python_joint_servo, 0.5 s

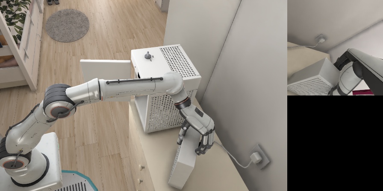R joints 5 36 59 -67 75 25, 785 -222 242, -14 -33 -93, 72 -68 14, 62, tips 6 0 177, 31 82 180, 5 85 181, -20 87 176, -39 80 155. Torso joints 583. Camera 385 -548 1031, 26 62 -74, 94 -34 5
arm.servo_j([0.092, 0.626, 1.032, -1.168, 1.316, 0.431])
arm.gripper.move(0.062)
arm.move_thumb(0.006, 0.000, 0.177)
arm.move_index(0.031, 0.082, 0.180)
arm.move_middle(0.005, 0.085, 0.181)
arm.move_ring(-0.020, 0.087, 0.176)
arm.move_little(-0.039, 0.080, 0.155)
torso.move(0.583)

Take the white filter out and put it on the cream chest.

arm.servo_j([0.090, 0.628, 1.029, -1.171, 1.321, 0.428])
arm.gripper.move(0.101)
arm.move_thumb(0.024, -0.028, 0.171)
arm.move_index(0.030, 0.094, 0.180)
arm.move_middle(0.006, 0.096, 0.179)
arm.move_ring(-0.018, 0.099, 0.174)
arm.move_little(-0.039, 0.098, 0.156)
